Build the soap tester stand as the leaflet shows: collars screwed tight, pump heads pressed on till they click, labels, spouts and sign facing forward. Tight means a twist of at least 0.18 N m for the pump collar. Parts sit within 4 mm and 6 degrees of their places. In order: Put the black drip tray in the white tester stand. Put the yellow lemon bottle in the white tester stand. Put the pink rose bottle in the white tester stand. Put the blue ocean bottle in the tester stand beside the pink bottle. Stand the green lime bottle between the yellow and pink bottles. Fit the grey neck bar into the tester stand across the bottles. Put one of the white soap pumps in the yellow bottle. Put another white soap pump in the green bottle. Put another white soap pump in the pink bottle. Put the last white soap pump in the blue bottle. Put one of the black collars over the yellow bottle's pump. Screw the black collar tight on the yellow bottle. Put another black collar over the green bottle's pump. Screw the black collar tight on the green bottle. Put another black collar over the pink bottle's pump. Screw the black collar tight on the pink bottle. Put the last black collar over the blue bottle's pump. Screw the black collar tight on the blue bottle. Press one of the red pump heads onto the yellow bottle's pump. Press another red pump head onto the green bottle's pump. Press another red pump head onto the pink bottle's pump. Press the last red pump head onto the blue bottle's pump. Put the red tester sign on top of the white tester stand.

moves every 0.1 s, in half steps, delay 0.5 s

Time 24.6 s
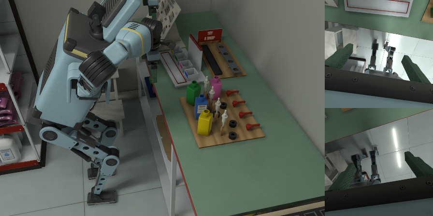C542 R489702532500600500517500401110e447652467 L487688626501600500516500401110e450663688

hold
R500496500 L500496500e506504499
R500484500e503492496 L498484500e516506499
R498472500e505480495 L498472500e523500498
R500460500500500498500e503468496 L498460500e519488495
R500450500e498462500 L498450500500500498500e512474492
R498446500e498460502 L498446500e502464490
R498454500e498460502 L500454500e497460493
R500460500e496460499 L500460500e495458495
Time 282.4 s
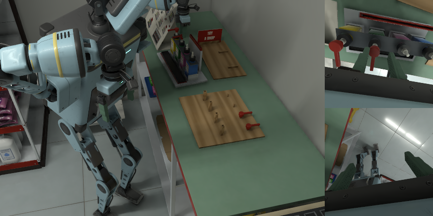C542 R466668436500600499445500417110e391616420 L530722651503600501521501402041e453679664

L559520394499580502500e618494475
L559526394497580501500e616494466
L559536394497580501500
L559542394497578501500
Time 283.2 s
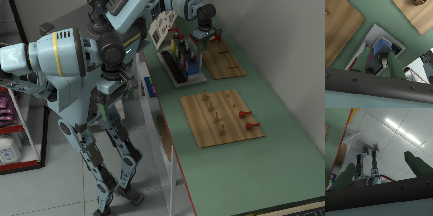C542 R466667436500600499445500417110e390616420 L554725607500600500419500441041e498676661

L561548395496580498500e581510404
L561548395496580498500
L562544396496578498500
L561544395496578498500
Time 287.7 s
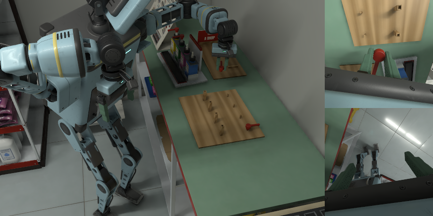C542 R466667436500600500445500417110e390616420 L570723574500600499400500500024e532675638

L432502613500398500500
L436500608500402500500
L441500601500410500500
L451500582500426500500
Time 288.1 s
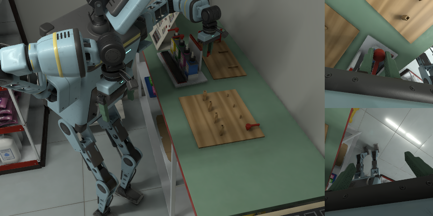C542 R466667436500600500445500417110e390616420 L555719599502600499429501430024e509676656

L466500555500450500500
L483500530500474500500
L495500511500490500500
hold
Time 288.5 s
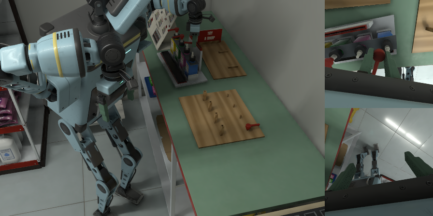C542 R466667436500600499445500417110e390616420 L541719623503600500497500400024e479679665

hold
hold
L500506500503498499500
L497512501503496499500
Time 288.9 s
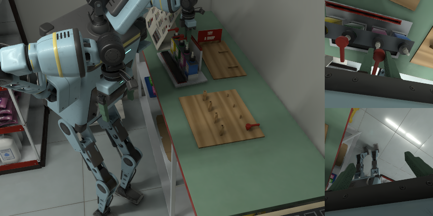C542 R466667436500600499445500417110e390616420 L534719634503600500530499405024e464678666

L497520501
L499526502
L500524500
L500516500
hold
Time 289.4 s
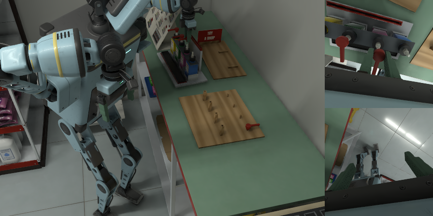C542 R466667436500600499445500417110e390616420 L534720634503600501531500405024e464678666

hold
hold
L500508500
L500514500
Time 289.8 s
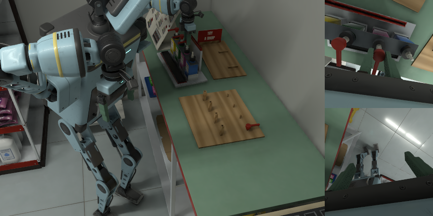C542 R466667436500600499445500417110e390616420 L534725634503600502532501405024e463678666

L500516500e498510499
L500518500
L500520500
L500520500
L500518500
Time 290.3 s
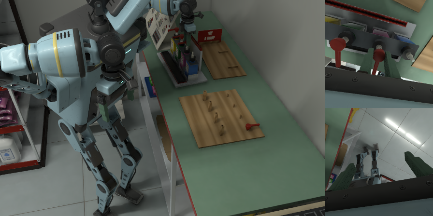C542 R466667436500600499445500417110e390616420 L534726634503600502532501405024e462678666

L500516500
L500510500
L500504500
L500498500
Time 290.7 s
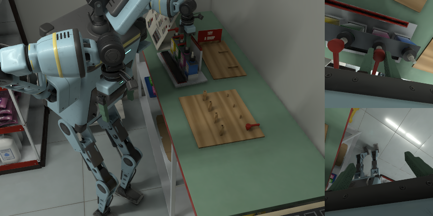C542 R466667436500600499445500417110e390616420 L534727634504600502532501405024e462679666

L500494500
hold
hold
hold
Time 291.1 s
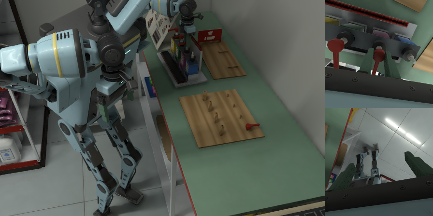C542 R466668436500600500445500417110e391616420 L534727634504600502532501405024e462679666

L503504499
L501508498
L500506500
hold
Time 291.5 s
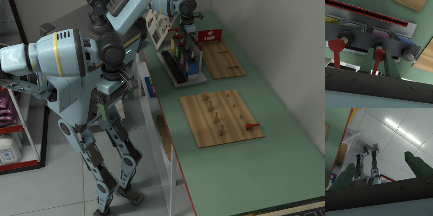C542 R466667436500600499445500417110e390616420 L534727634503600502532500405024e462679666

hold
L500504500500500500517
hold
hold
hold
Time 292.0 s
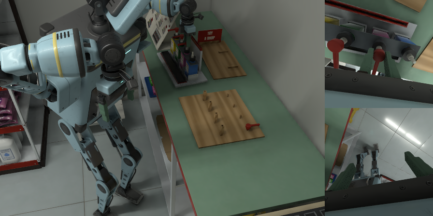C542 R466667436500600499445500417110e390616420 L534727634503600502532501405024e462679666

L500498500
L500490500
L501478498500502500500
L507468488500510500500e519502501
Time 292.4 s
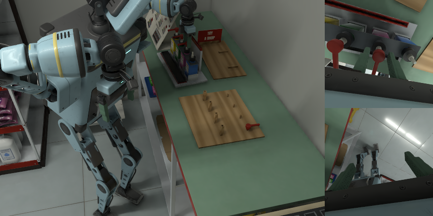C542 R466667436500600499445500417110e390616420 L534728634503600502532501405041e462679666

L516466472499520502500
L531478446499540502500
L544492421501558503500
L553498403501572503500e612492490
L557500394499580502500e627500477
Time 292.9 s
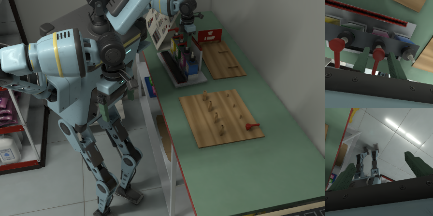C542 R466667436500600499445500417110e390616420 L534725634504600502531500405041e462678666

L558506390499584502500
L560512391499584502500
L560522391499582502500
L558528390499582502500
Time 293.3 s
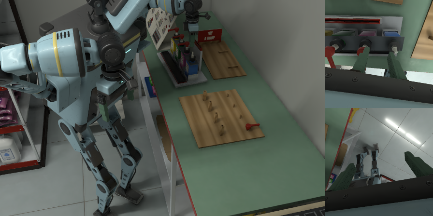C542 R466667436500600499445500417110e390616420 L540720622503600501503501400041e476677666

L558536390497582501500
L560544391498582499500
L559550393498584499500
L560550391497584501500e582510402
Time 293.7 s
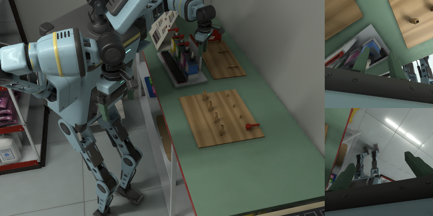C542 R466667436500600499445500417110e390616420 L553722599501600500443501418041e504676658

L562550391497582501500
L562548391496582498500
L560550391496584498500
L562550391496584498500
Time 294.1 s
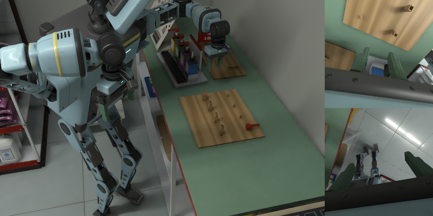C542 R466667436500600499445500417110e390616420 L566729574499600500406499467041e528676642

L562548391496582500500e533522373
L561542393496580500500e523520367
L558534403496574498500e510520372
L550526417496564498500e498518380
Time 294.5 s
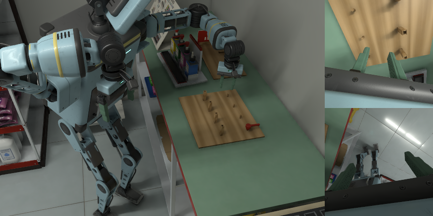C542 R466667436500600499445500417110e390616420 L578740549498600499405498530041e545679619

L538518440496548498500
L527510461497532497500
L516506483499516497500
hold
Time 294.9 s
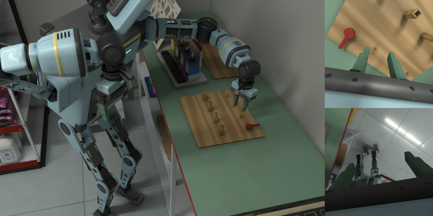C542 R466667436500600499445500417110e390616420 L591751525496600499441499581041e552684590

hold
hold
hold
hold
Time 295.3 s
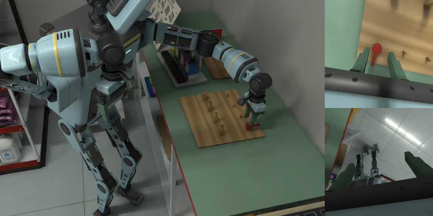C542 R466667436500600499445500417110e390616420 L599756510495600498476501597041e551688568

L497508501501500498500
L496518500
L497534501503498499500
L500542500
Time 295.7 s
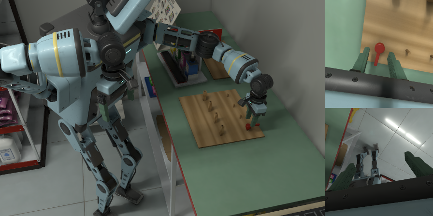C542 R466667436500600499445500417110e390616420 L600756510496600498478501598041e550688567

L500536500
L500522500
L500510500
hold
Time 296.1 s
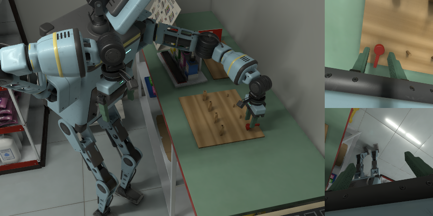C542 R466667436500600499445500417110e390616420 L599758510497600499478501598041e550689568

hold
hold
L499500502500500500460
hold
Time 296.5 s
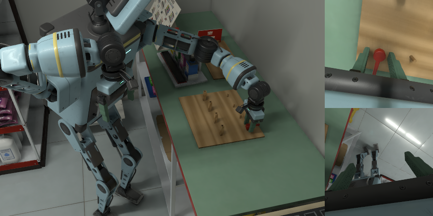C542 R466667436500600499445500417110e390616420 L599765510497600499477500597041e549693565

L500500500
hold
L501494498
L500484500
L495462507500494500500
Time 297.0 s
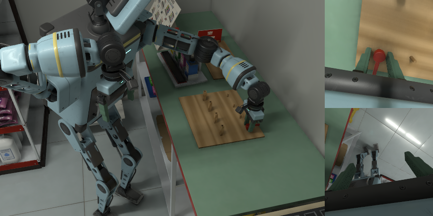C542 R466667436500600499445500417110e390616420 L599765510497600499477500597027e549693565

L489440521500482500500
L477428540500464500500e517456580
L464426561502446501500e511454600
L456428575502434501500e503460609
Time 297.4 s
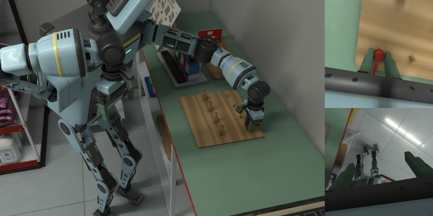C542 R466667436500600499445500417110e390616420 L599765510497600500477500597024e549693565

L451426588502420501500e492462618
L442424599504410502500
L437418606502404501500
L435416611502400501500
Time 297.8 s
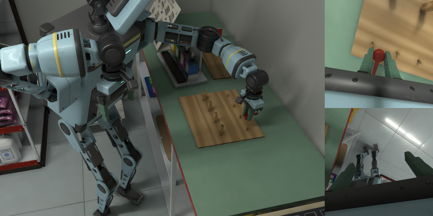C542 R466667436500600500445500417110e390616420 L595751516498600499459500591024e552686576

L433426615502396501500
L435444616502396501500
L436468614502398501500
L434486613502398501500
